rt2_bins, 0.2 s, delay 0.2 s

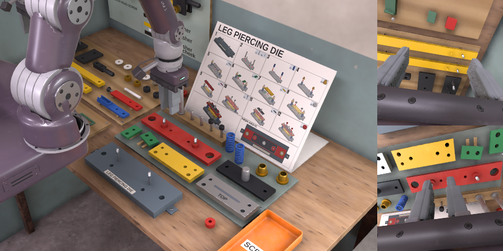R 420 -132 171, -1 0 -100, 0 100 0, 23. L 399 504 162, 0 0 -100, 0 100 0, 94. Base. Camera -303 -929 934, 56 56 -61, 71 -71 0

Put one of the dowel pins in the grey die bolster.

0 162 132 110 128 128 128 193 128 128 128 128 128 128 0 128 128 128
